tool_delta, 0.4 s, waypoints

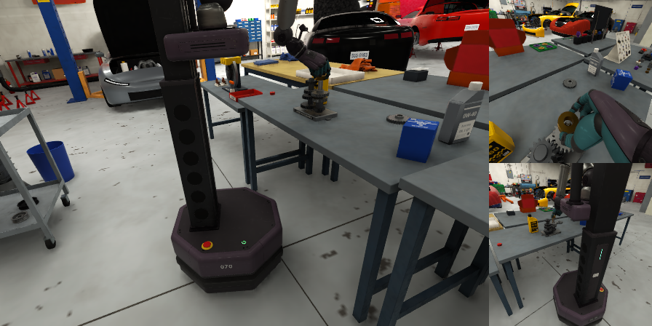R 313 211 1146, 33 85 40, 77 0 -64, 24, tips 15 20 124, 14 72 125, 7 45 63, -10 43 56, -22 42 51. Base. Camera 1059, -3 47 88, 100 7 0

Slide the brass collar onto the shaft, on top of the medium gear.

R483500528500501500485t501516497i502484497m500500500r500500501l501499501 B500500500
